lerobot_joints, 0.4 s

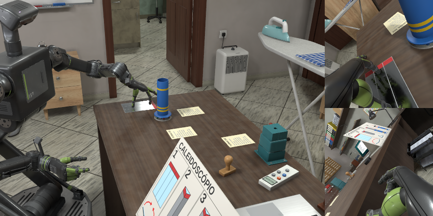R joints 16 53 -82 123 113 81 15, 387 -175 -22, 84 54 -5, 54 -84 0, 43, tips 15 7 125, 15 86 126, 6 43 74, -10 40 66, -21 39 60. L joints 29 58 -29 121 30 -98 71, 453 355 15, 1 2 -100, -81 -59 -2, 96, tips 14 -3 125, 21 -93 126, 5 -153 102, -18 -145 98, -39 -123 85. Torso joints 286. Base. Camera 990 -1218 796, -23 87 -44, 97 26 0
{"right_j1.pos": 15.8, "right_j2.pos": 52.9, "right_j3.pos": -81.6, "right_j4.pos": 123.0, "right_j5.pos": 113.3, "right_j6.pos": 81.2, "right_j7.pos": 14.8, "right_grip.pos": 44, "right_thumb_x.pos": 15.3, "right_thumb_y.pos": 7.2, "right_thumb_z.pos": 124.6, "right_index_x.pos": 15.4, "right_index_y.pos": 86.3, "right_index_z.pos": 125.8, "right_middle_x.pos": 6.0, "right_middle_y.pos": 43.5, "right_middle_z.pos": 74.3, "right_ring_x.pos": -9.7, "right_ring_y.pos": 40.5, "right_ring_z.pos": 66.0, "right_little_x.pos": -21.2, "right_little_y.pos": 39.1, "right_little_z.pos": 59.7, "left_j1.pos": 28.8, "left_j2.pos": 57.8, "left_j3.pos": -28.6, "left_j4.pos": 121.3, "left_j5.pos": 29.7, "left_j6.pos": -97.9, "left_j7.pos": 71.1, "left_grip.pos": 100, "left_thumb_x.pos": 13.6, "left_thumb_y.pos": -3.1, "left_thumb_z.pos": 124.9, "left_index_x.pos": 21.0, "left_index_y.pos": -92.5, "left_index_z.pos": 125.6, "left_middle_x.pos": 4.5, "left_middle_y.pos": -153.3, "left_middle_z.pos": 102.0, "left_ring_x.pos": -17.7, "left_ring_y.pos": -144.6, "left_ring_z.pos": 97.5, "left_little_x.pos": -38.7, "left_little_y.pos": -123.0, "left_little_z.pos": 85.1, "t1.pos": 286.3, "forward.pos": 0.0, "left.pos": 0.0, "turn_left.pos": 0.0}

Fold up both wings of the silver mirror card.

{"right_j1.pos": 15.8, "right_j2.pos": 52.9, "right_j3.pos": -81.6, "right_j4.pos": 123.0, "right_j5.pos": 113.4, "right_j6.pos": 81.2, "right_j7.pos": 14.8, "right_grip.pos": 45, "right_thumb_x.pos": 15.3, "right_thumb_y.pos": 6.9, "right_thumb_z.pos": 124.6, "right_index_x.pos": 15.4, "right_index_y.pos": 86.4, "right_index_z.pos": 125.8, "right_middle_x.pos": 6.0, "right_middle_y.pos": 43.5, "right_middle_z.pos": 73.7, "right_ring_x.pos": -9.7, "right_ring_y.pos": 40.4, "right_ring_z.pos": 66.0, "right_little_x.pos": -21.0, "right_little_y.pos": 39.1, "right_little_z.pos": 59.8, "left_j1.pos": 30.0, "left_j2.pos": 50.3, "left_j3.pos": -34.3, "left_j4.pos": 130.0, "left_j5.pos": 23.6, "left_j6.pos": -109.5, "left_j7.pos": 77.3, "left_grip.pos": 100, "left_thumb_x.pos": 15.3, "left_thumb_y.pos": -1.7, "left_thumb_z.pos": 124.5, "left_index_x.pos": 20.9, "left_index_y.pos": -92.3, "left_index_z.pos": 125.2, "left_middle_x.pos": 4.6, "left_middle_y.pos": -152.7, "left_middle_z.pos": 102.9, "left_ring_x.pos": -18.0, "left_ring_y.pos": -144.2, "left_ring_z.pos": 98.3, "left_little_x.pos": -38.6, "left_little_y.pos": -122.9, "left_little_z.pos": 85.2, "t1.pos": 286.1, "forward.pos": 0.1, "left.pos": -0.2, "turn_left.pos": 0.0}
